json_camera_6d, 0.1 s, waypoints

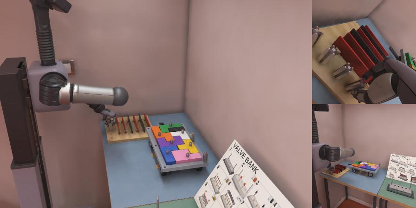R -254 116 1719, 0 91 42, 97 -9 21, 6, tips 13 25 104, 13 52 105, 6 36 62, -8 34 55. Base. Camera 873, 1 -91 -42
{"arm": {"position": [-0.254, 0.116, 1.719], "rotation": [-0.227, -0.411, 0.883, 0.974, -0.093, 0.208], "gripper": 0.006, "thumb": [0.013, 0.025, 0.104], "index": [0.013, 0.052, 0.105], "middle": [0.006, 0.036, 0.062], "ring": [-0.008, 0.034, 0.055]}, "base": [0.000, 0.000, 0.000]}

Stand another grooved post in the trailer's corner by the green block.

{"arm": {"position": [-0.254, 0.116, 1.719], "rotation": [-0.227, -0.412, 0.882, 0.974, -0.093, 0.208], "gripper": 0.003, "thumb": [0.013, 0.027, 0.103], "index": [0.013, 0.052, 0.105], "middle": [0.006, 0.036, 0.062], "ring": [-0.008, 0.034, 0.053]}, "base": [0.000, 0.000, 0.000]}
